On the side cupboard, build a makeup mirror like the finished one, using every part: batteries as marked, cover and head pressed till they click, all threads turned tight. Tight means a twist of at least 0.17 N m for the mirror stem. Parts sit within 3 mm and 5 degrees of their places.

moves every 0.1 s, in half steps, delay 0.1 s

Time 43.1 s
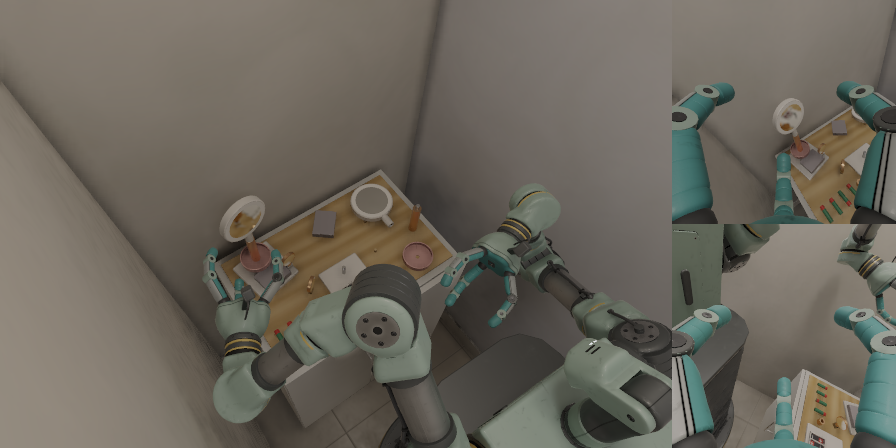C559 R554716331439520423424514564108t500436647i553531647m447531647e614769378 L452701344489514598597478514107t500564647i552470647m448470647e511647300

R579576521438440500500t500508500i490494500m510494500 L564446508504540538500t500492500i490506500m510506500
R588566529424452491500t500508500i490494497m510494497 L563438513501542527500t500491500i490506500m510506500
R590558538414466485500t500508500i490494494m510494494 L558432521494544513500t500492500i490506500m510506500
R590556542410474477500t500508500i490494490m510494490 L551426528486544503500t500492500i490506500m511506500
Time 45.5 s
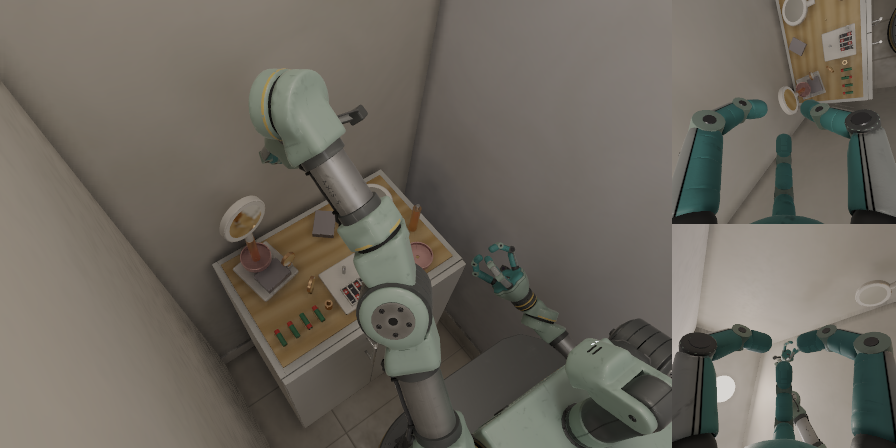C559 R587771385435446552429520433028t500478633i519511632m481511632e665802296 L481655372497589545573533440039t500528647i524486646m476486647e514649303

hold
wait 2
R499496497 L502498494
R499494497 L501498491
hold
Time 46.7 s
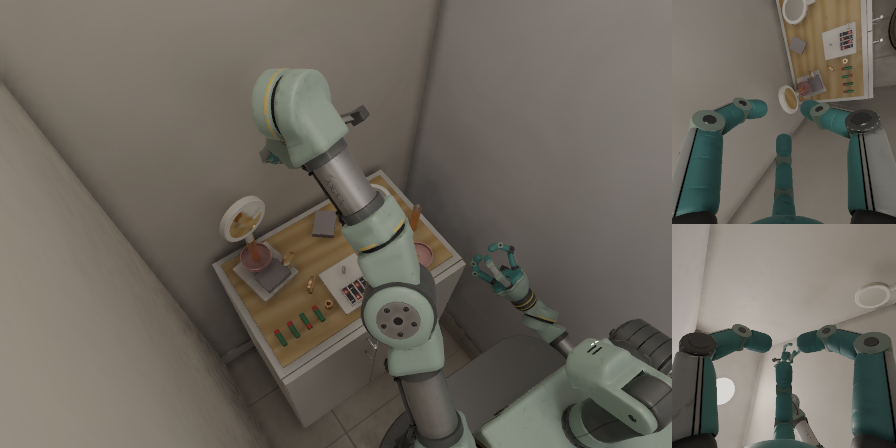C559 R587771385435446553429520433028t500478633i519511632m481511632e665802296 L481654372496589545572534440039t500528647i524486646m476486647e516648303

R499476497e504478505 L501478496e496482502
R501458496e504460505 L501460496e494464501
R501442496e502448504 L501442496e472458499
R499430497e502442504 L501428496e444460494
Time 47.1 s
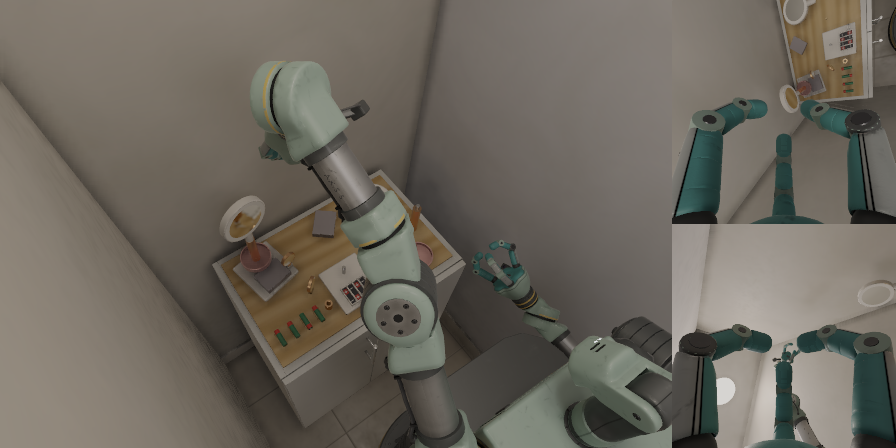C559 R587767385435446553429520433028t500478633i519511632m481511632e665800296 L482651372496589545573534440039t500528647i524486646m476486647e516646303

R499428497e499440504 L501428496e450458496
R498430499e499440504 L499432494e468450498
R501434498e498440503 L498438496e490444501
R501438498e498440503 L501438496e501440503
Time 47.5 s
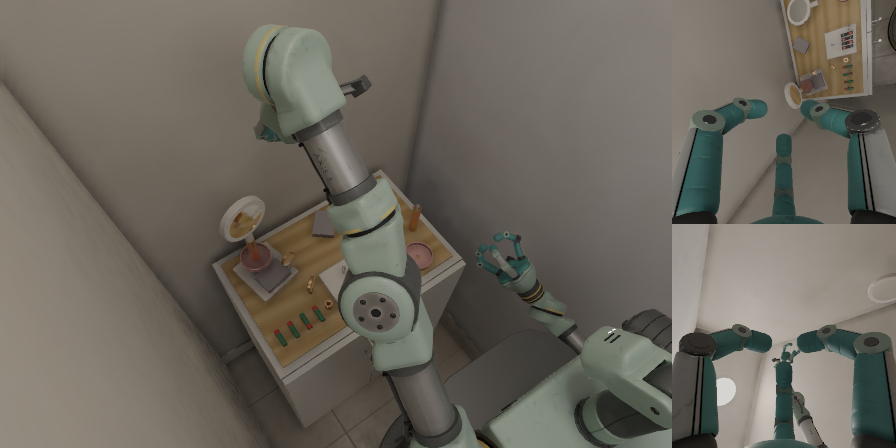C559 R587756385435446553429520433028t500478633i519511632m481511632e666790296 L481639372496589545573534440039t500528647i524486646m476486647e509638302

R502438497e499440502 L502438497e501442503
R502440497e498440503 L502440497e503440502
R501448498e496442502 L501448496e529434507
R499462497e494452501 L501462496e547438509
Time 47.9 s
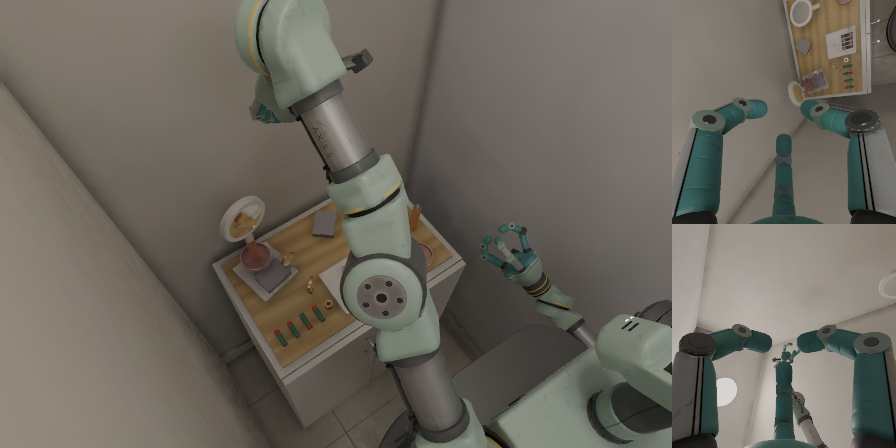C559 R587746385435446553429520433028t500478633i519511632m481511632e666780296 L482629372496589545572534440039t500528647i524486646m476486647e510628302

R499478497e494472501 L501478496e538460508
Re496488502
hold
hold
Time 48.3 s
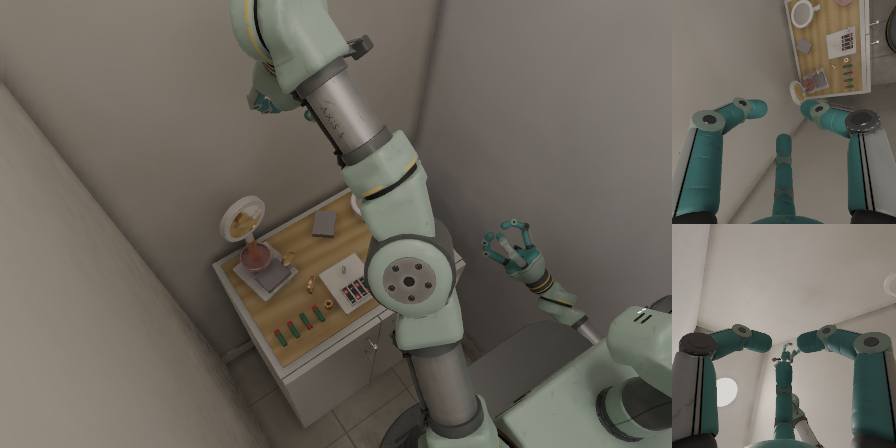C559 R587743385435446553429520433028t500478633i519511632m481511632e665773296 L482626372496589545572534440039t500528647i524486646m476486647e516619303

hold
hold
hold
B504503503
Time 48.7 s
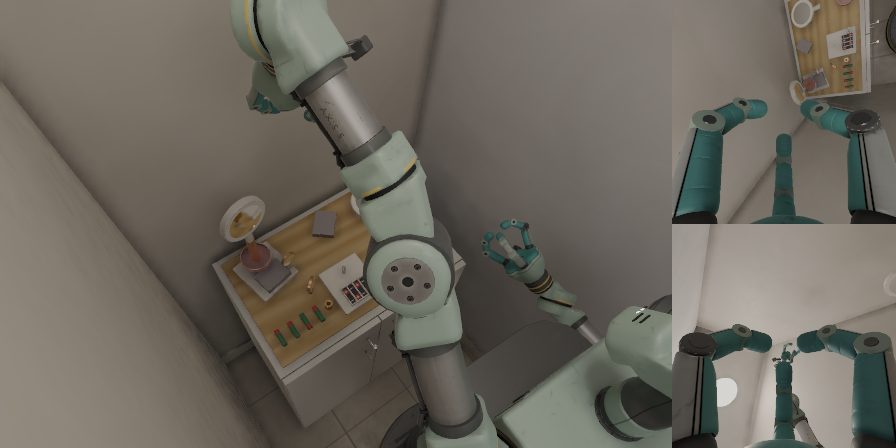C559 R587743385435446553429520433028t500478633i519511632m481511632e665774296 L481626372496589545572534440039t500528647i524486646m476486647e516620303

B513510511
B525519520
B535528528
B542534534
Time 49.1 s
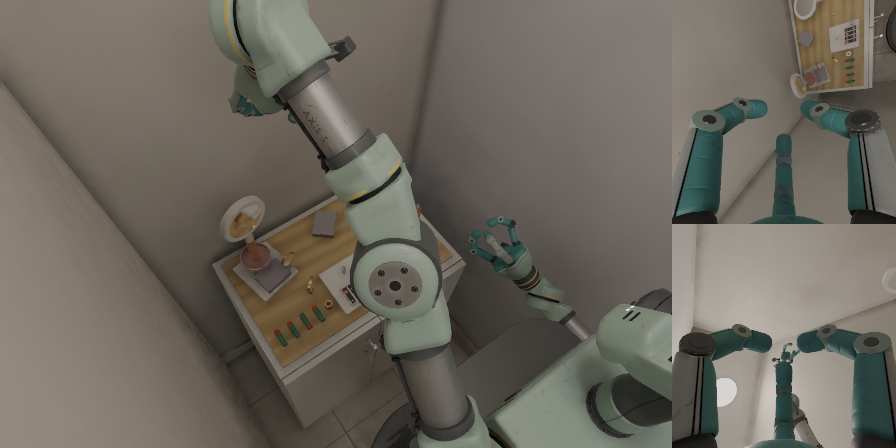C559 R576742387433445550432520430028t500478633i519511632m481511632e658774301 L472625370493589545575535443039t500528647i524486646m476486647e508620303

B545538538
B546538538
B543535535
B536529530
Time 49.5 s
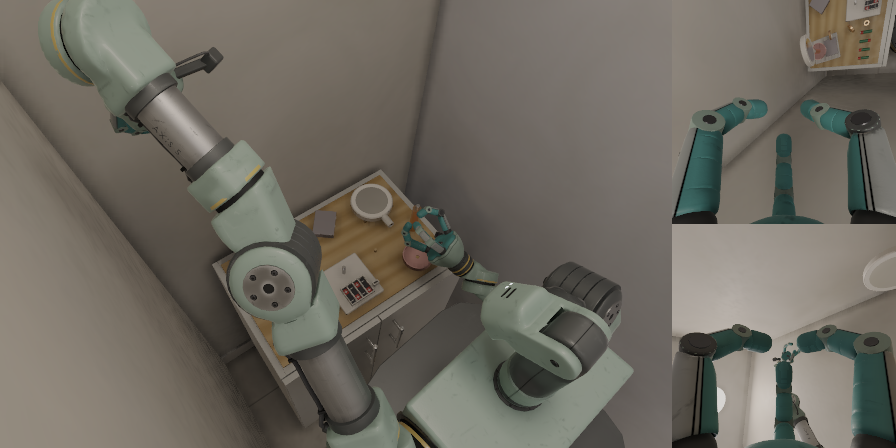C559 R535743394427447543440520423028t500478633i519511632m481511632e631774315 L432627365490589544581533451039t500528647i524486646m476486647e481620302

B526522523
B515513514
hold
hold
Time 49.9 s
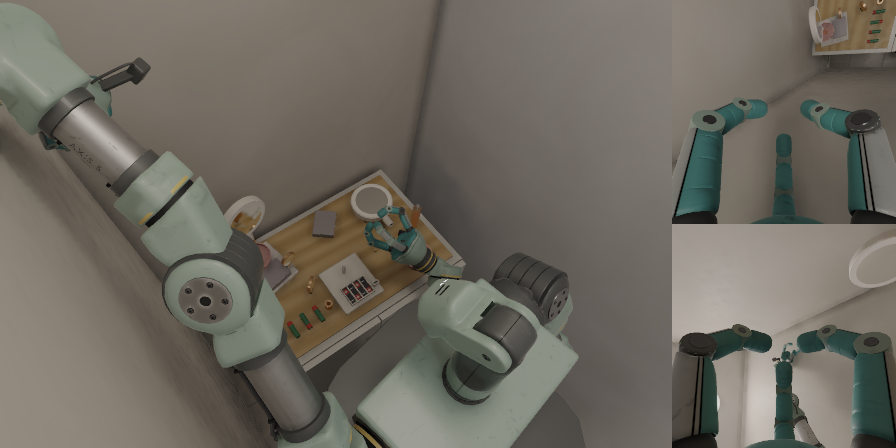C559 R516742393425446538444521419028t500478633i519511632m481511632e613773322 L415626358487589544584533456039t500528647i524486646m476486647e467619299

hold
hold
hold
hold
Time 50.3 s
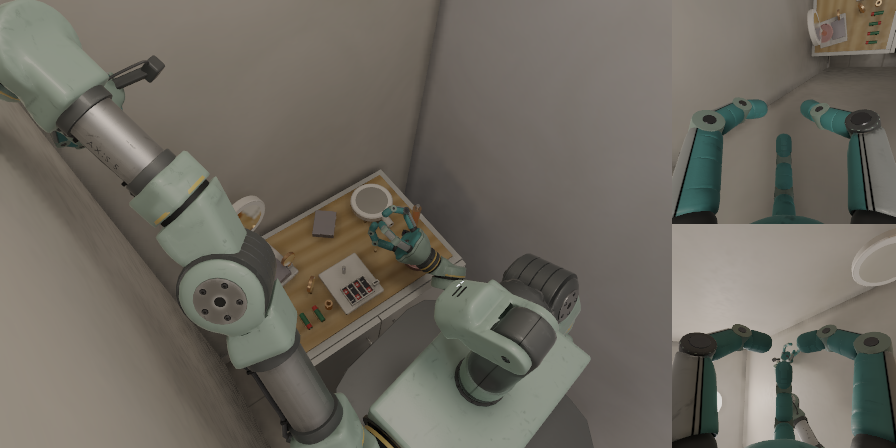C559 R519742394425446538444520419028t500478633i519511632m481511632e613773322 L419625359486589543583534456039t500528647i524486646m476486647e466619299

hold
R501496496
hold
hold
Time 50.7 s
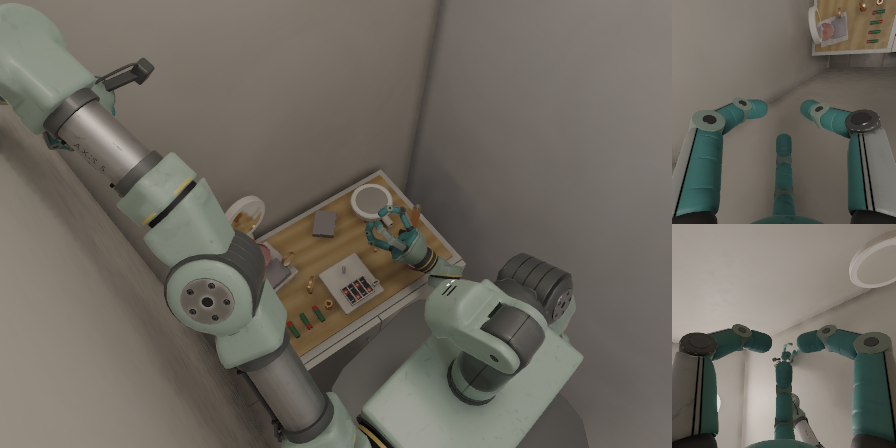C559 R517743394425446538444520419028t500478633i519511632m481511632e613774323 L416626359487589543583533456039t500528647i524486646m476486647e465620299

hold
hold
hold
R480510497496498493500
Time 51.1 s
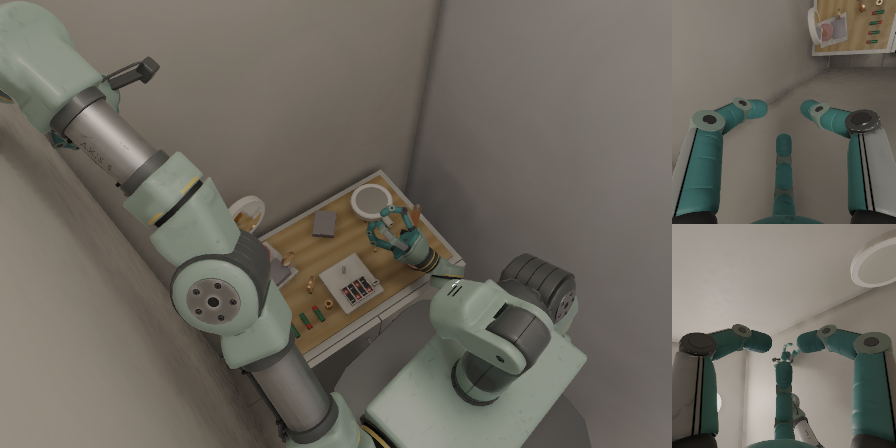C559 R518743394425446538444520419028t500478633i519511632m481511632e613774323 L418626359487589543583534456039t500528647i524486646m476486647e465620299

R460524497492496483500
R435546497485498467500
R415564497482500456500
R404580500480508443500
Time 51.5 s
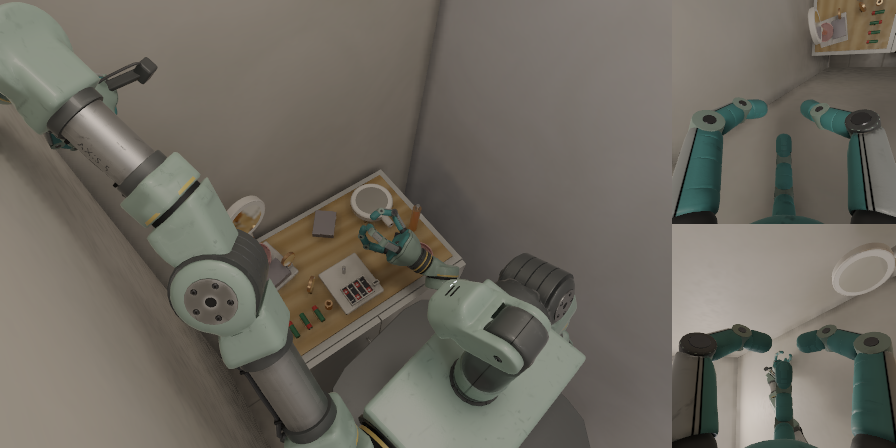C559 R511748394419456540448522418028t500478633i519511632m481511632e613774325 L417626359487589543583534456039t500528647i524486646m476486647e465620299

R400590501485516433500
R407592502490524425500
R418588505496528417500e439514555
R431580504503526410500e425514558
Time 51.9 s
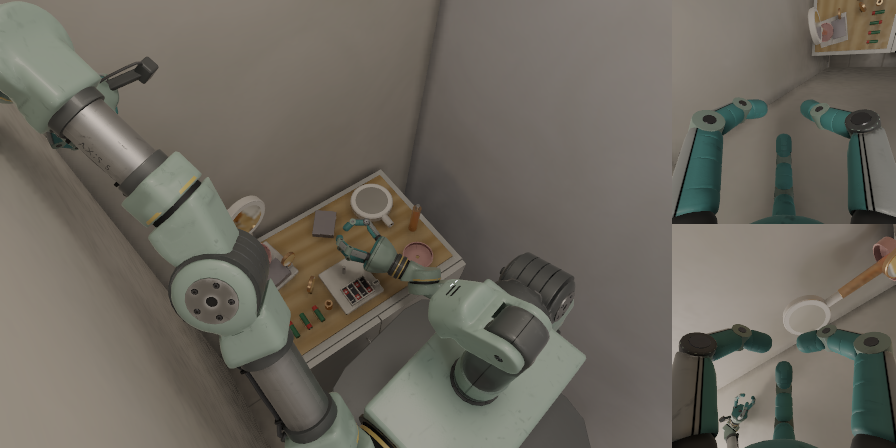C559 R495763395414490550450533420028t500478633i519511632m481511632e608775332 L417626359487589543583534456039t500528647i524486646m476486647e465620299

R439570498508520405500e409514562 L503498494
R442560484513504400500e402508574
R445552470515486395500e391500583
R448542456516464397500e392490593
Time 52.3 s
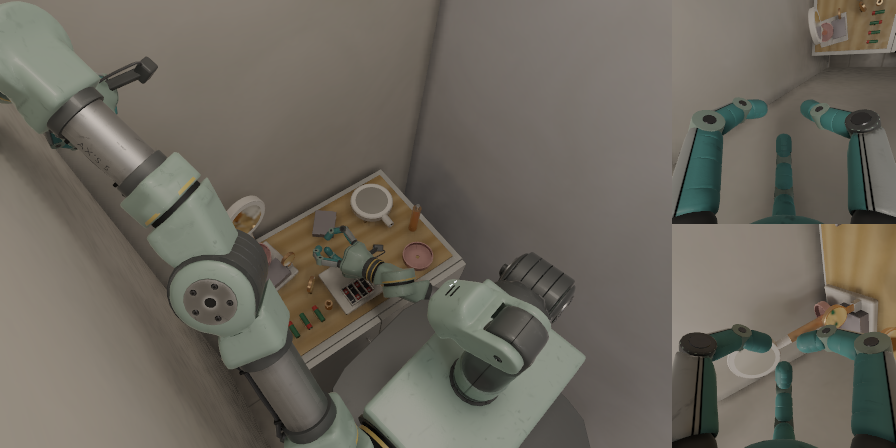C559 R484776395425530559466559427028t500478633i519511632m481511632e595777341 L417626359487589543583534456039t500528647i524486646m476486647e465620299

R451534445517446401500e395480593
R458526438519430408500e405470594
R466520435517418415500e410462594
R479514433516408422500e422456594
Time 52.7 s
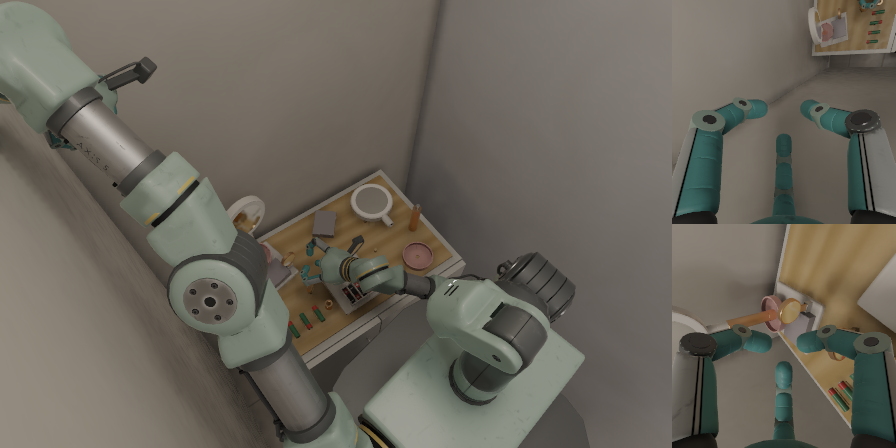C559 R476783386436563543523570432028t500478633i519511632m481511632e579775355 L417626359487589543583534456039t500528647i524486646m476486647e465620299

R489510432514402429500e426450593
R500506435512396435500e433442592
R510502439509392438500e436436589
R521500442503390441500e439430586
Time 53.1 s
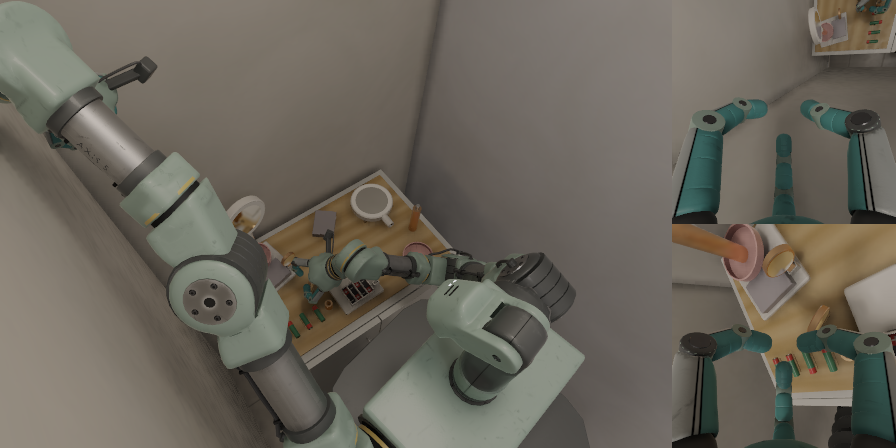C559 R474786375449584517577554466028t500478633i519511632m481511632e568768369 L417626359487589543583534456039t500528647i524486646m476486647e465620299

R530498448502390442500e436426580
R537500455500392441500e433422572
R537504463503396441500e425424558
R526520475510414448500
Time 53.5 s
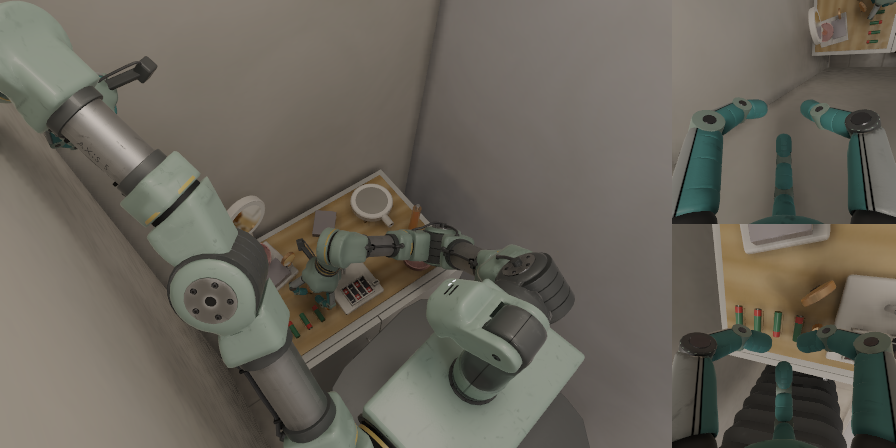C559 R479787366476597496595524522028t500478633i519511632m481511632e558757382 L417626359487589543583534456039t500528647i524486646m476486647e465619299

R513538485516436459500
R504570493514462475500
R501596496
R503602497
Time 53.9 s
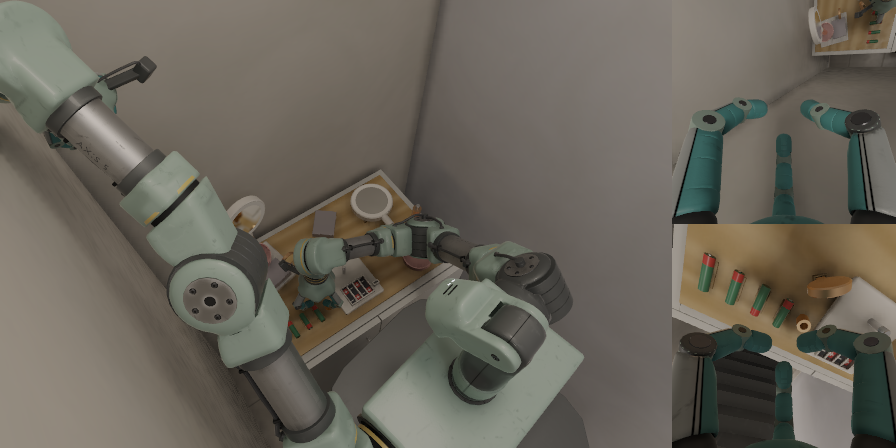C559 R482794364499600499584501555028t500478633i519511632m481511632e548750385 L417626359487589543583534456039t500528647i524486646m476486647e466619299

R504588496e517556441
R503556497501500501500
R503528497
hold
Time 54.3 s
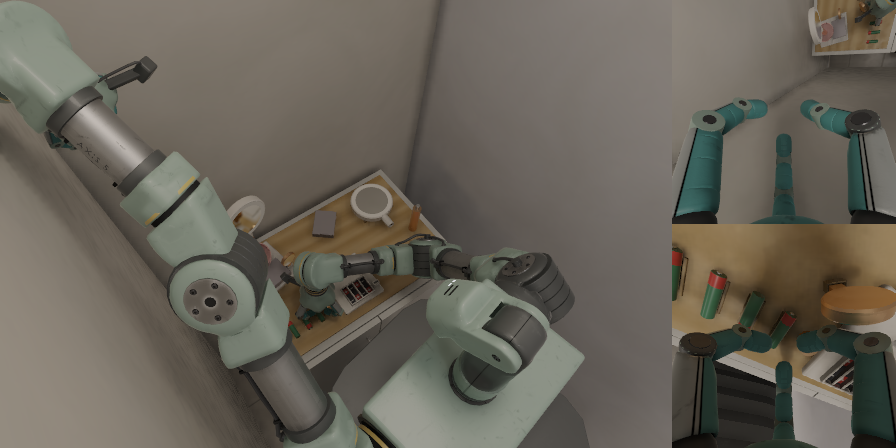C559 R482808364501600500583500556028t500478633i519511632m481511632e550759376 L417626359487589543583534456039t500528647i524486646m476486647e465619299

R501502499
hold
hold
R501512499
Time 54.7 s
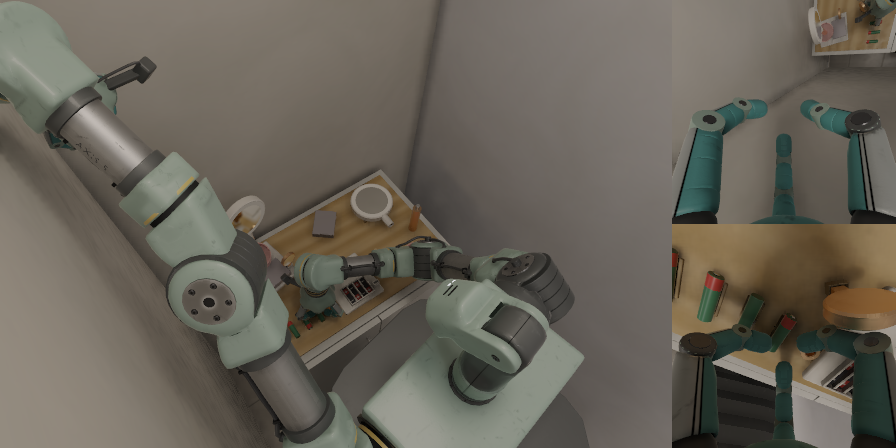C559 R482809364500600500583500556028t500478633i519511632m481511632e550760375 L417626359487589543583533456039t500528647i524486646m476486647e465619299

R503528500t500503500i496498500m504498500
R503540500t500504500
R503540500501502501500t500504500i496498500m504498500
R503528500t500504500i496498500m504498500
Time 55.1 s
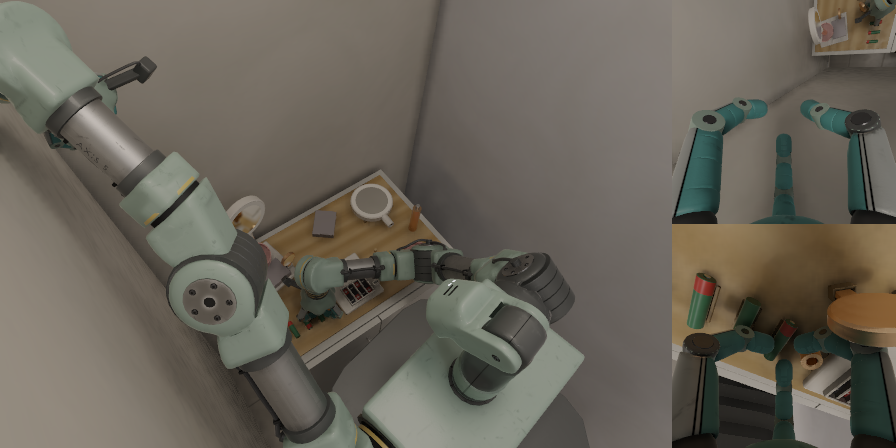C559 R482814364500600500583500556022t500481633i516509633m484509633e551761373 L417626359487589543583534456039t500528647i524486646m476486647e465619299

Rt500504500i496498500m504497500
Rt500498500i496497500m502498500
R503508500i496496500m499499500
Ri496496499
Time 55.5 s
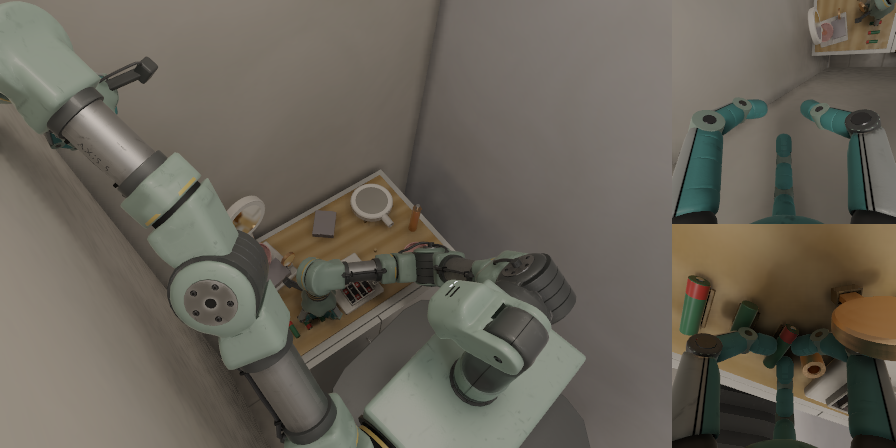C559 R482815364499600500583501555016t500483632i513509633m487509633e552762372 L418625359487589543583534456039t500528647i524486646m476486647e465620299

Rt500500501i499498499m501499499
Rt500502500i497497497m504497498
Rt500504499i495496495m507496496
hold
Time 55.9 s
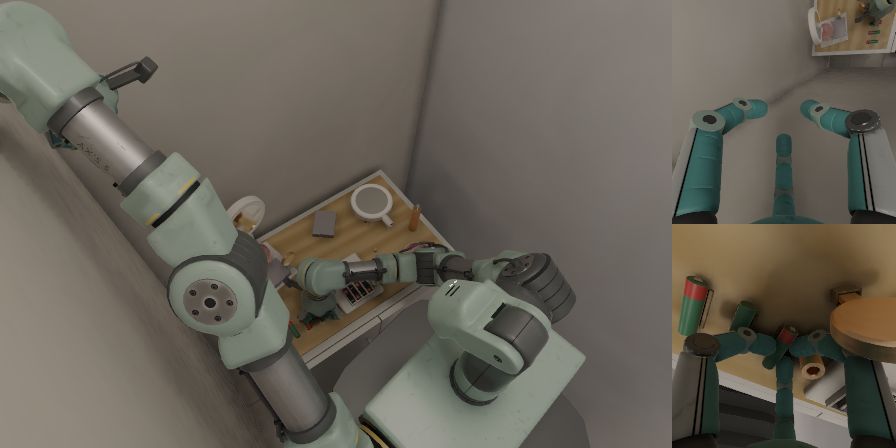C559 R482816364498600500583501555015t500483632i511508633m487508632e552762372 L417626359487589543583534456039t500528647i524486646m476486647e465620299

Ri496495496m504496497
R504492499
R504470499501502496500
R506438500504512499500e489484517
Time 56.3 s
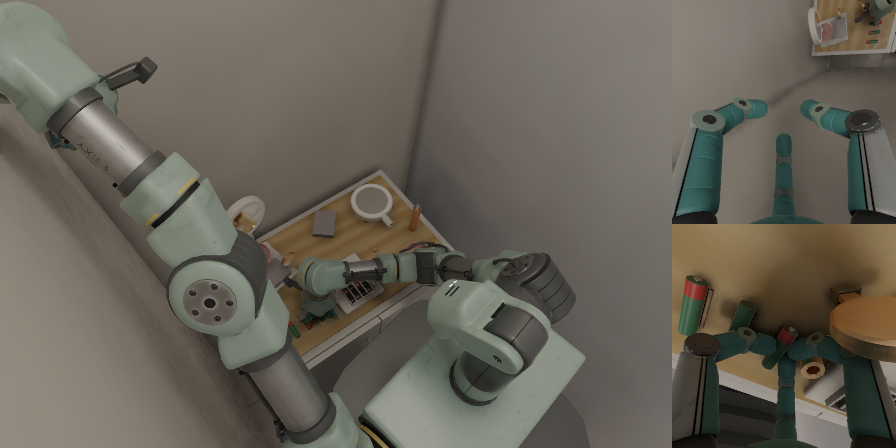C559 R482815364499600500583501555011t500483632i508508631m491508631e552763372 L417626359487589543583534456039t500528647i524486646m476486647e465620299

R507406501510530501500
R516398504516554507500
R523408506523576511500
R527428510523594517500e500450559
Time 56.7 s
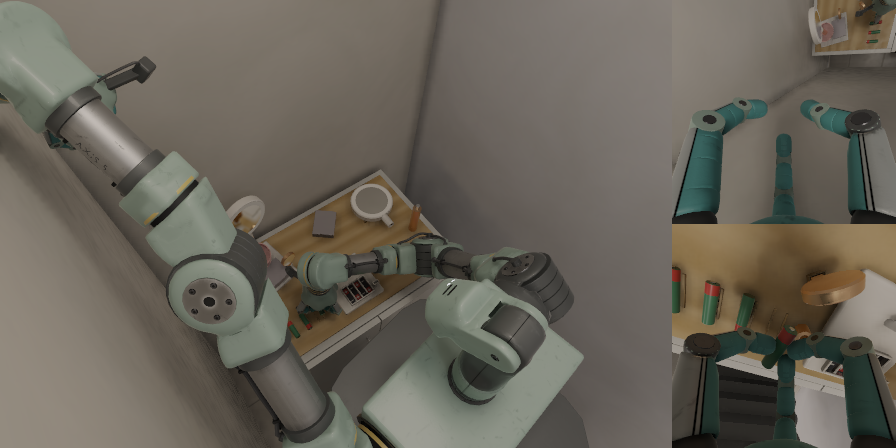C559 R483802365498600506592500539011t500482633i508508631m491508631e551759377 L417626359487589543583534456039t500528647i524486646m476486647e465619299

R528450511523606520500
R530468513518612524500
R531480511514614528500
R532490513508616531500e521494516
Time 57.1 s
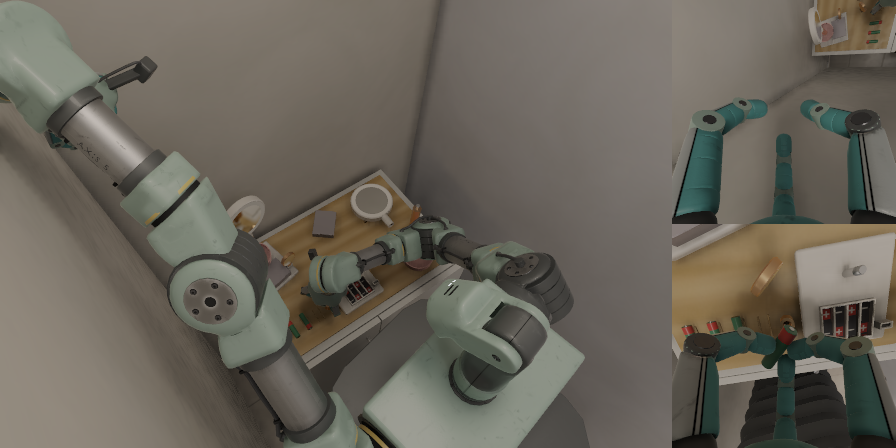C559 R488794367494598520598510483011t500482633i508508631m491508631e552752385 L417626359487589543583534456039t500528647i524486646m476486647e465619299

R531496511504616533500e525504506
R530504513498616533500e530510499
R530508513496614533500e533512499
R530512516491614531500e537514497
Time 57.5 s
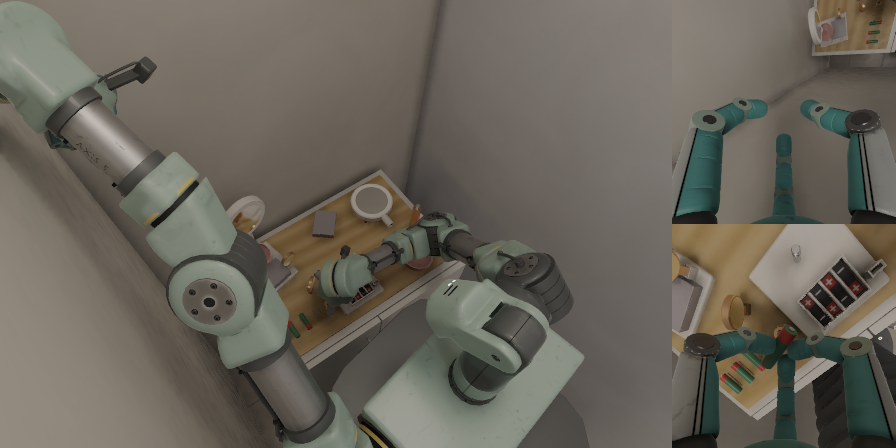C559 R492794370492596527565526429011t500482633i508508631m491508631e556752387 L417626359487589543583534456039t500528647i524486646m476486647e465620299

R530516516486614528500e538516496
R530520516481614527500e540516495
R530522516477614523500e541514493
R530524516476614518500e540512495
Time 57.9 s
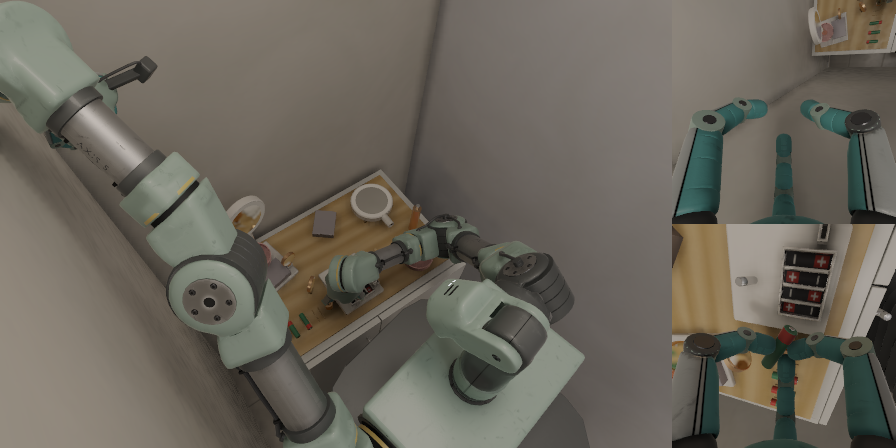C559 R497797373493597524506525403011t500482633i508508631m491508631e562754387 L417626359487589543583534456039t500528647i524486646m476486647e465620299

R527526516472614514500e537512495
R527528516470610510500e534510495
R525532514470604504500
R521530513473588501500
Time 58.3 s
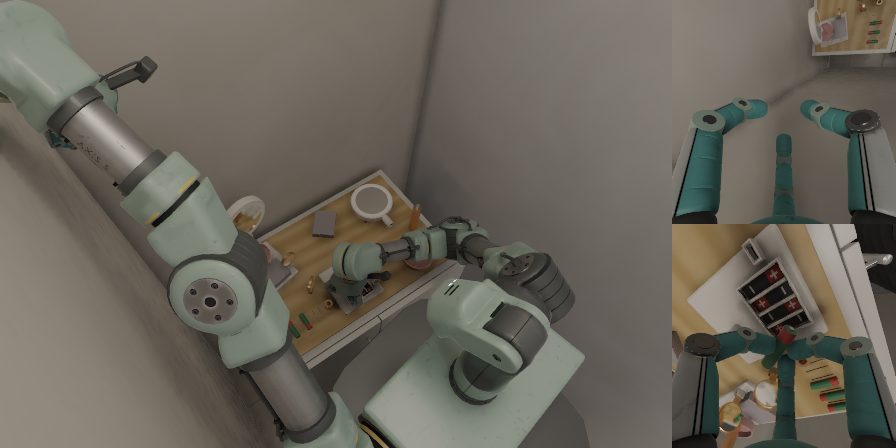C559 R501802375497599512446508416011t500482633i508508631m491508631e569756386 L417626359487589543583534456039t500528647i524486646m476486647e465619299

R518528510479570498500
R511520506484548499500
hold
hold
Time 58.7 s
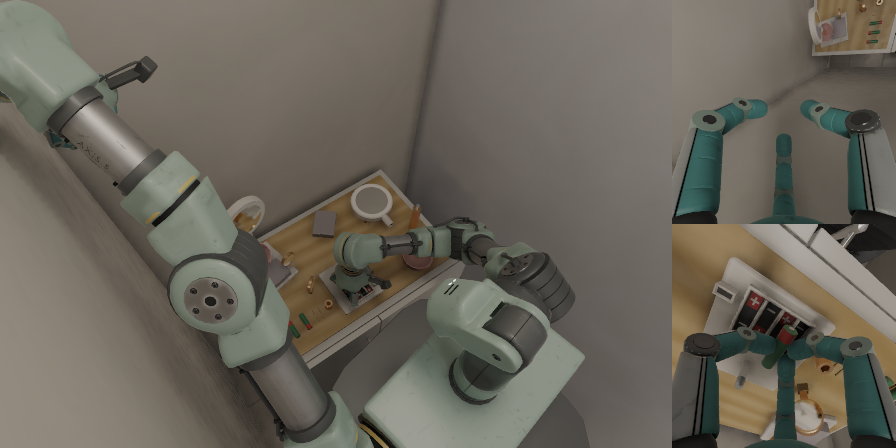C559 R504807377500600501418500442011t500482633i508508631m491508631e573757386 L417626359487589543583534456039t500528647i524486646m476486647e465619299

hold
R501498499
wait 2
R503502497504502501500
R504508499507502504500
